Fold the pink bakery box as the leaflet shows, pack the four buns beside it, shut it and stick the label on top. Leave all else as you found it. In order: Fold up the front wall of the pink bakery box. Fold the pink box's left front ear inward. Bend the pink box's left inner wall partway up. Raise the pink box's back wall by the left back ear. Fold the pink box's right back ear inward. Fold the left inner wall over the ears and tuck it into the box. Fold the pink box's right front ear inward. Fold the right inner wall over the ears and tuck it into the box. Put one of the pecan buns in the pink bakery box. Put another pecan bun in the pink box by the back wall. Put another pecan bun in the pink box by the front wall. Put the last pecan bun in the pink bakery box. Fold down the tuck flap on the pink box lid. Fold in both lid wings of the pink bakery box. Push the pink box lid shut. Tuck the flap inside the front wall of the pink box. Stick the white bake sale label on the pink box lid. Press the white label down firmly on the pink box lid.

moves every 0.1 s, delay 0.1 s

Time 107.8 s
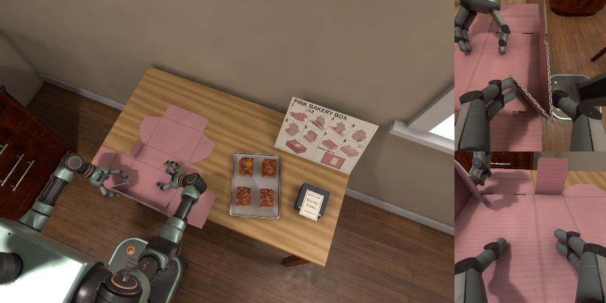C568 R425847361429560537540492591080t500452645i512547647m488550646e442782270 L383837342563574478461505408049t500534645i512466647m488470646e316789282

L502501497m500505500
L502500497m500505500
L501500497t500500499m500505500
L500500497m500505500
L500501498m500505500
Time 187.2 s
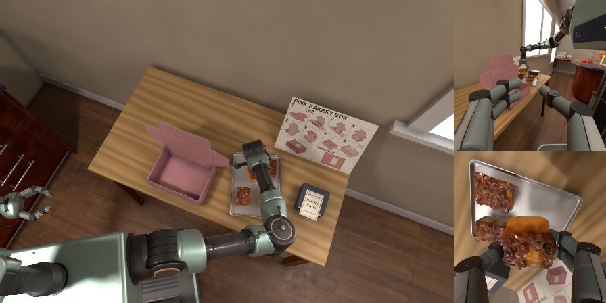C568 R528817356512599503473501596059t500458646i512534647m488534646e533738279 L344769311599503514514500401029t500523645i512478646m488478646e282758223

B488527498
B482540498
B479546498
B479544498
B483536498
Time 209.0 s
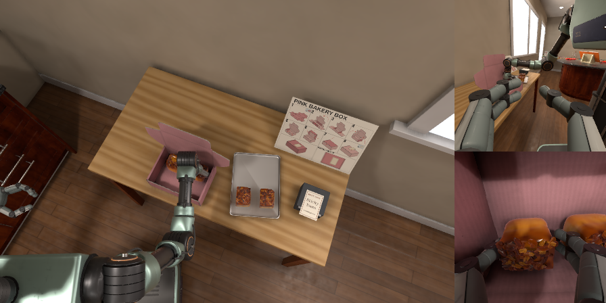C568 R463841362506599513407501538079t500452646i512547647m488548647e457782275 L328769311600503499499500400029t500523645i512478646m488478646e254758235

R501481499t500498499
R501464500t500499499
R501455500t500501500m500498500
R502457496500503501500
R513463479499515501500m500497500
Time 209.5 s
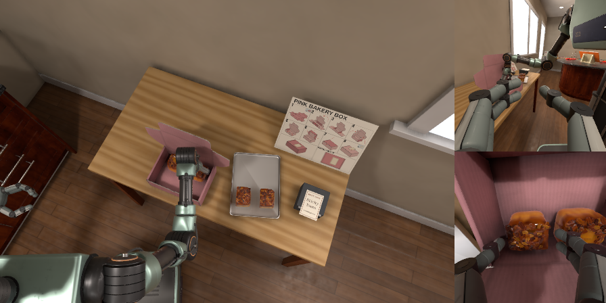C568 R464829362506599513407500538082t500450645i512547647m488551647e460781276 L329769311600503499499500400029t500523645i512478646m488478646e254758235

R526469462498527501500
R536476453498533502500
R540482455499534502500
R547491459499535501500
R552501467499535500500
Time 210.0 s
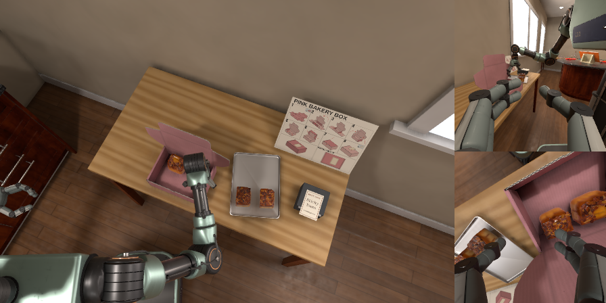C568 R477814344508599508434499575080t500451646i512547647m488548647e483772263 L329769311600503499499500400029t500523645i512478646m488478646e254758235

R556507478499535500500
R559510487500535499500
R562512495501535498500
R559512499501532498500
R537507500500520499500
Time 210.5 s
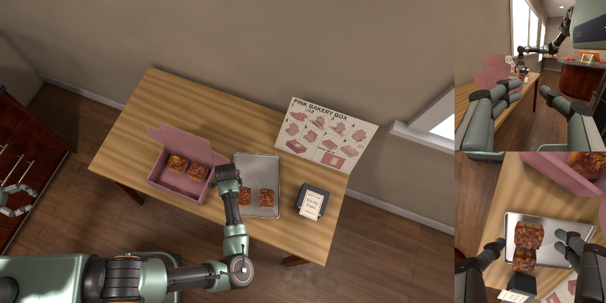C568 R508817334513599501492500600080t500451646i512547647m488548647e503752254 L329769311600503499499500400029t500523645i512478646m488478646e254758235

R512501500500507499500
R500499499
hold
R498501499t500495500i500505500m500505500
R496513501500503500500t500494500i500507500m500506500
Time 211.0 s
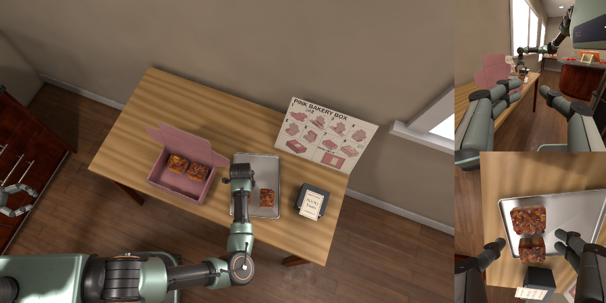C568 R517819334513599498511500599080t500451646i512547647m488548647e503752256 L329769311600503499499500400029t500523645i512478646m488478646e254758235

R495526502500507500500
R495532501500507500500m500503500
R496533500500505499500
R498532499
R499530499
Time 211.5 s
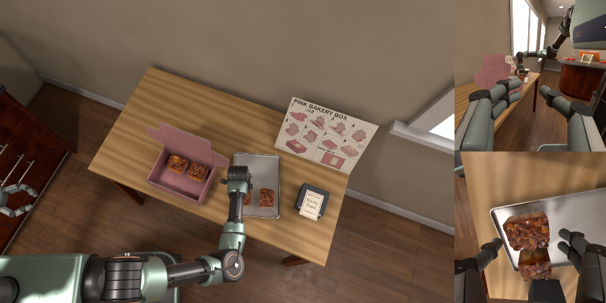C568 R515833335513599497519500598091t500445646i512554647m488554647e495762259 L329769312600503499499500400029t500523645i512478646m488478646e254758235

R499519499
R500506499
hold
R500499499
hold
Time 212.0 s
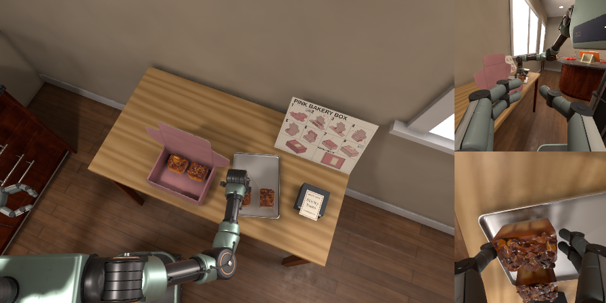C568 R515841335514599497520500598092t500445646i512554647m488554647e490767261 L329769311600503499499500400029t500523645i512478646m488478646e254758235

hold
R499499499
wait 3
Rt500510500i500492500m500492500
Rt500514500i500488500m500488500
Ri500488500m500488500
Rt500506500i500489500m500489500
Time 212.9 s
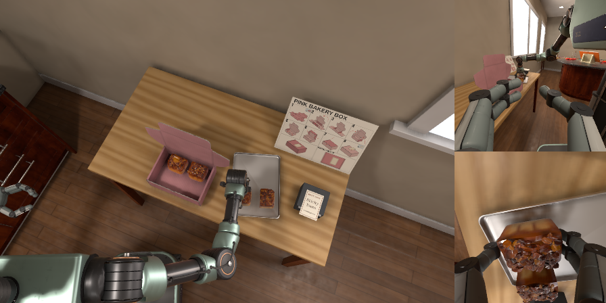C568 R515841335514599497520500598075t500455646i512546647m488546647e490767261 L329769311600503499499500400029t500523645i512478646m488478646e254758235

Rt500503500i500495500m500495500
Rt500504500i500495500m500495500
Rt500496500i500498500m500498500
Rt500500499i500495500m500495500
R500494499t500501499i500495499m500495499
R499484499
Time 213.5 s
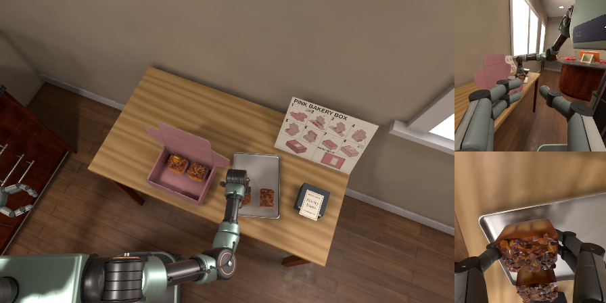C568 R515841335514599497520500598070t500454646i512540647m488541647e490767261 L329769311600503499499500400029t500523645i512478646m488478646e254758235

R500474499t500503500i500496500m500496500
R500465499t500503500m500496500
R500460499t500504500i500497500
R500458499i500497500
R488461497500493501500i500497500m500497500
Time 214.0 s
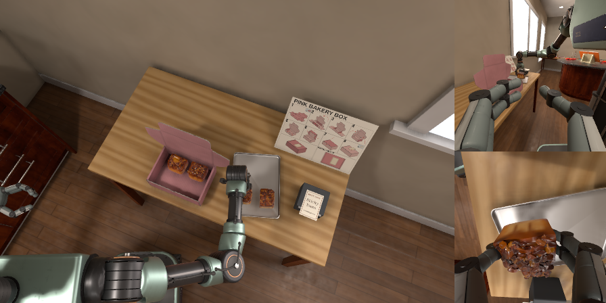C568 R515827335514599497520500598064t500455645i512537647m488537647e498759258 L329769311600503499499500400029t500523645i512478646m488478646e254758235

R468464495500482502500t500504500
R453470495499473502500i500497500m500497500
R446476500499469502500m500497500
R445484510500469502500i500497500
R448493521500470502500t500504500m500497500
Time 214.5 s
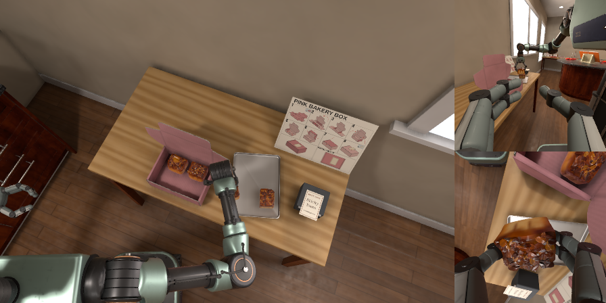C568 R497810334512599501484501599062t500457645i512535647m488536647e503752255 L329769311600503499499500400029t500523645i512478646m488478646e254758235

R448500528500470501500
R449504531500471500500i500497499m500497499
R448506528501472500500
R446507523501473500500i500497499m500497499
R443507516501475499500t500504500i500497500m500497500
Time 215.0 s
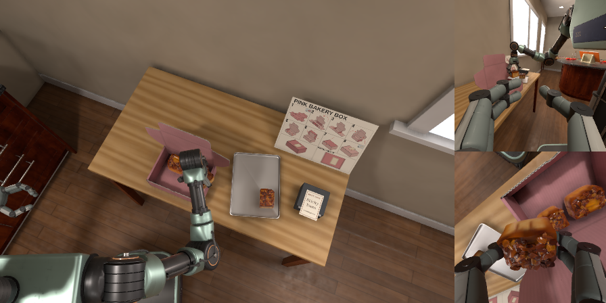C568 R469810349508599507435499576059t500458646i512534647m488534646e474777269 L329769312600503499499500400029t500523645i512478646m488478646e254758235

R441506509501477499500
R440506503502479499500
R440506499502480499500t500503500
R454504497501485499500t500502500
R478501498
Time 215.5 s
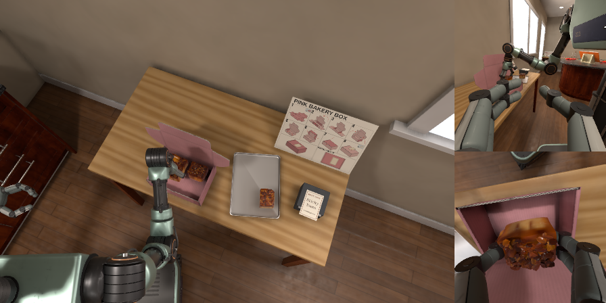C568 R438814353505599512410500544058t500459646i512533647m488534647e438786272 L328769311600503499499500400029t500523645i512478646m488478646e254758235

R497500499t500501500i500498500m500498500
hold
Ri500499500
Rm500499500
hold
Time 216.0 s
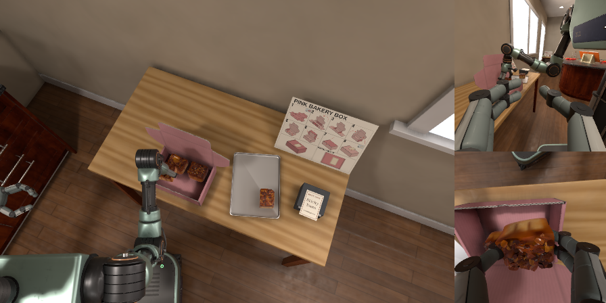C568 R432815353505599513408500538058t500458646i512533647m488534647e431786272 L329769311600503499499500400029t500523645i512478646m488478646e254758235

R501508498
R503521498
R504530498
R503531498
R501532499
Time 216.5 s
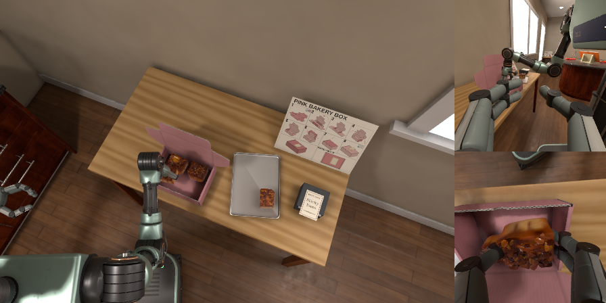C568 R433823353505599512408500538059t500458646i512534647m488534647e432787269 L328769311600503499499500400029t500523645i512478646m488478646e254758235

R500530499
R500525499
R501518499
R501513499
R501512498
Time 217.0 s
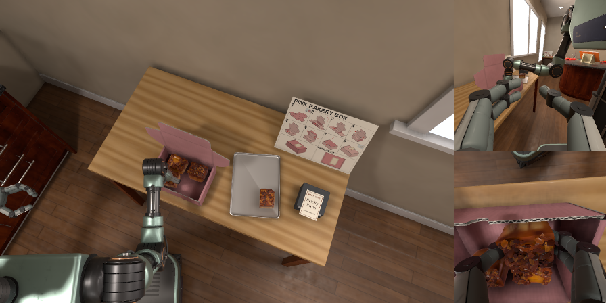C568 R433838353505599512408500538059t500458646i512534647m488534647e433788266 L328769311600503499499500400029t500523645i512478646m488478646e254758235

R501509498
hold
hold
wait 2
R501500500
R502500500
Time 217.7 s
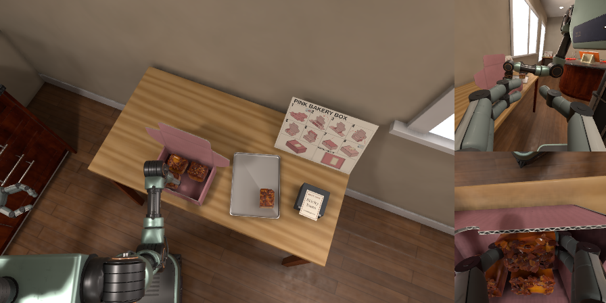C568 R433841353505599513408500538059t500458646i512534647m488534647e433788266 L328769311600503499499500400029t500523645i512478646m488478646e254758235

hold
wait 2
Rt500500499i500501500m500501500
Rt500497500i500507500m500507500
Rt500494500i500512500m500512500
Rt500494500i500512499m500512499
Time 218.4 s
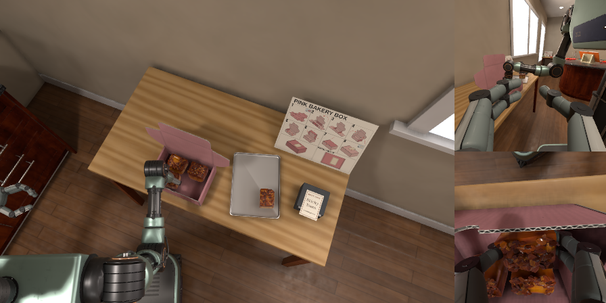C568 R433842353505599513408500538062t500457645i512536647m488536647e433788266 L328769311600503499499500400029t500523645i512478646m488478646e254758235

hold
Ri500504500
Rm500501500
hold
R501486499
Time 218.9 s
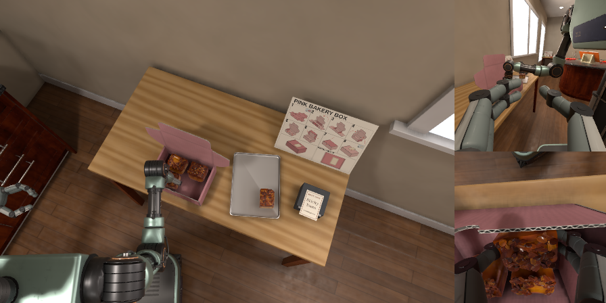C568 R433842353505599513408500538080t500451645i512548647m488548646e433788266 L328769311600503499499500400029t500523645i512478646m488478646e254758235

R501468499
R500457500
R501456499
R519465495500504500500
R544478489499510501500
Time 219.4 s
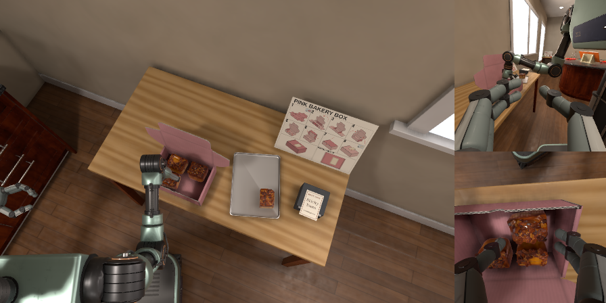C568 R434824353505599513408500539080t500451645i512548647m488548646e433787268 L328769311600503499499500400029t500523645i512478646m488478646e254758235

R561486485499513501500
R566487484499514501500
R563489483499515501500
R562491482499517501500
R562495481499518500500
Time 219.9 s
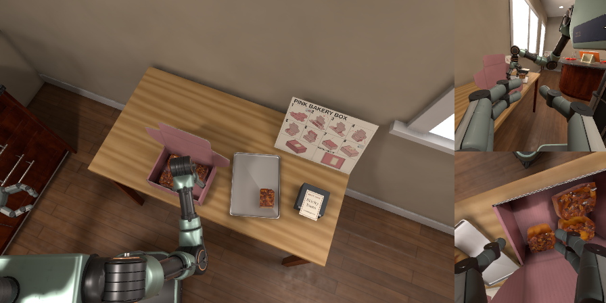C568 R466817345507599510421499561080t500451645i512548647m488548646e468781264 L329769311600503499499500400029t500523645i512478646m488478646e254758235

R561499480499519500500
R563502481500521500500
R562503484500522500500
R563503487500523500500
R563503490500524500500
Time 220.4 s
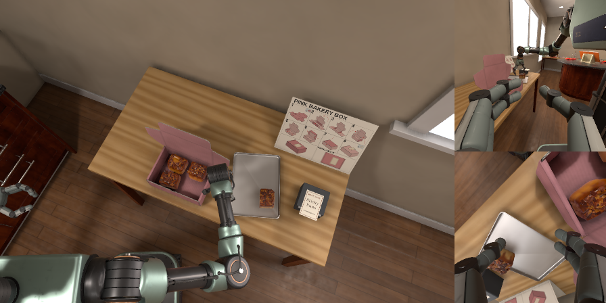C568 R499817336510599505449500586080t500451645i512548647m488548646e500757254 L329769311600503499499500400029t500523645i512478646m488478646e254758235

R563502492500525499500
R565502494500526498500
R563502495501525498500
R564503495501525498500
R545502496500517498500
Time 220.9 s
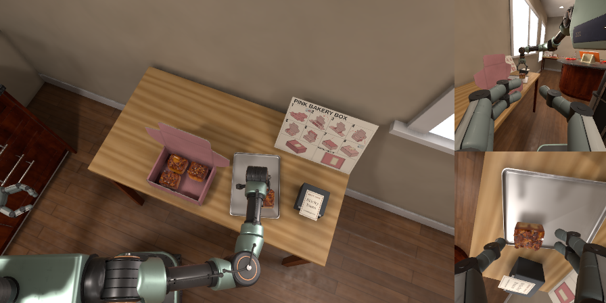C568 R534819332513599501495500600080t500451645i512548647m488548646e507745256 L329769311600503499499500400029t500523645i512478646m488478646e254758235

R517501497500507499500
hold
R498498499
hold
Rt500499500i500502500m500502500
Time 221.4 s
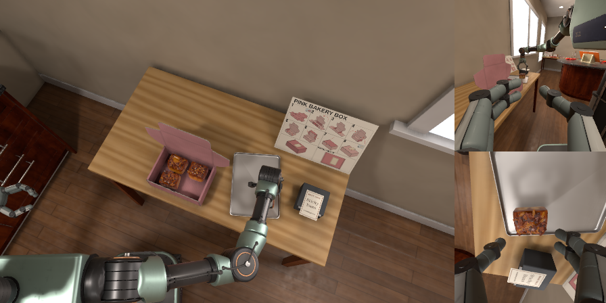C568 R542820332513599499506500600080t500451645i512548647m488548646e506747259 L329769311600503499499500400029t500523645i512478646m488478646e254758235

R498509501500503500500t500494500i500507500m500507500
R496523503500507500500
R495531503500507500500t500495500
R496533502500505499500
R498532500
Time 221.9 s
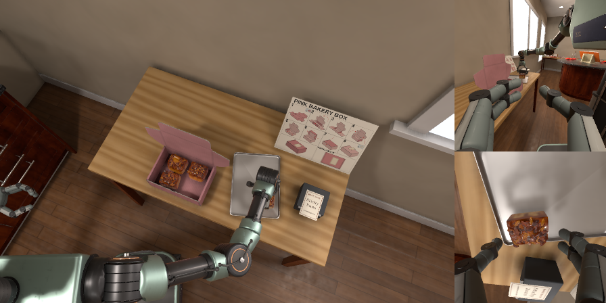C568 R541830333513599498514500599092t500445645i512554647m488554647e501753263 L329769311600503499499500400029t500523645i512478646m488478646e254758235

R498532499
R499522499
R499510499
hold
hold
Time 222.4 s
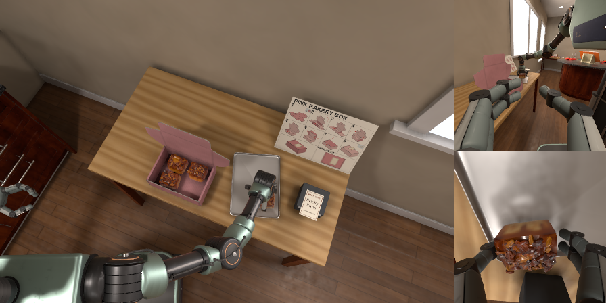C568 R541842333514599498515500599092t500445645i512554647m488554646e495760269 L329769311600503499499500400029t500523645i512478646m488478646e254758235

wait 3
R500498499
hold
R499498499
hold
hold
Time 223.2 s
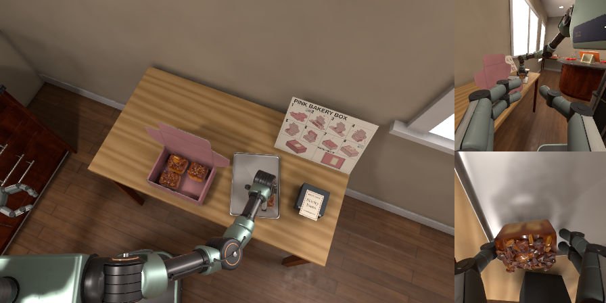C568 R541841333514599498515500599092t500445645i512554647m488554646e495760268 L329769311600503499499500400029t500523645i512478646m488478646e254758235

Rt500509500i500495500m500494500
Rt500516500i500489500m500488500
Rt500513500i500489500m500488500
Rt500507500i500489500m500488500
Ri500495500m500495500
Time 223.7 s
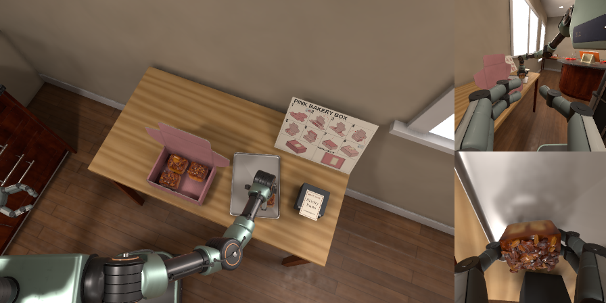C568 R541841333514599498515500599071t500457646i512545647m488545646e495760268 L329769311600503499499500400029t500523645i512478646m488478646e254758235

Rt500503500i500495500m500495500
Rt500505500i500495500m500495500
Rt500504500
Rt500501500i500499500m500499500
Rt500504500i500497500m500497500
R500496499t500504499
R500487499
R500477499
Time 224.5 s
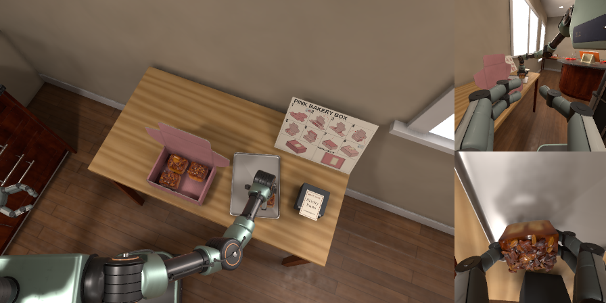C568 R541841333514599498515500599064t500459646i512540647m488540647e495760268 L329769311600503499499500400029t500523645i512478646m488478646e254758235

R500466499t500503500m500496500
R499461498i500497500
R499459499t500503500
R492465499500497501500i500497499
R471478499500486502500t500504499i500497499
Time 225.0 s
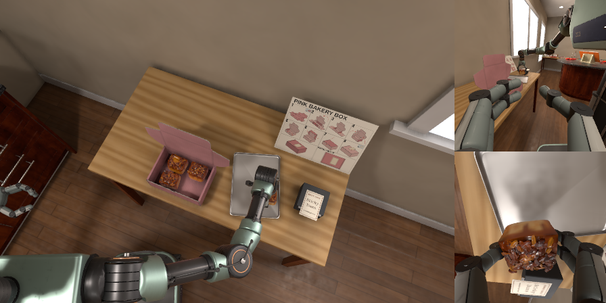C568 R541824333514599498515500599061t500460645i512539647m488538647e503751262 L329769311600503499499500400029t500523645i512478646m488478646e254758235

R450491499499476502500
R442495500499473502500t500504500m500497500
R440491502500473502500i500497500
R442487503500474502500
R444484504500475501500
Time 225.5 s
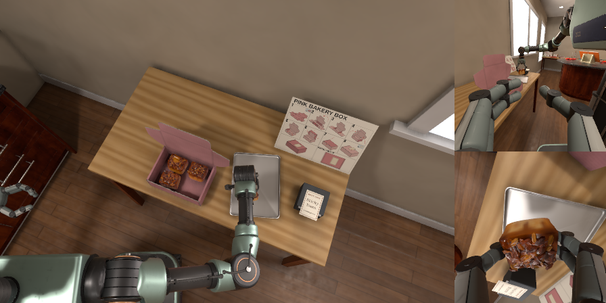C568 R517817334512599502476501597059t500462645i512537646m488538647e507746254 L329769311600503499499500400029t500523645i512478646m488478646e254758235

R445482506500475501500i500498500
R445481507501475501500t500502500i500499500
R444483507501476501500
R444488508501476500500t500501500
R443497509501475500500
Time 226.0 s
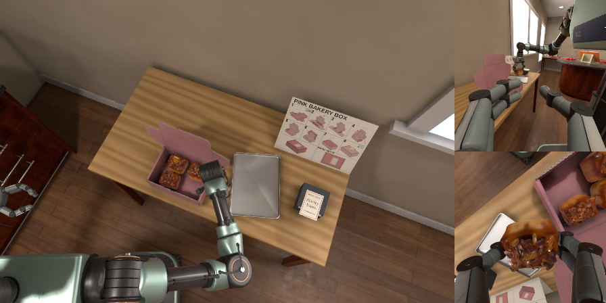C568 R487809337508599508435500576058t500462646i512537647m488537647e500757255 L329769311600503499499500400029t500523645i512478646m488478646e254758235

R444506510501475499500
R448516511501476499500i500499500m500499500
R454520510501479499500
R474513505500488499500
hold
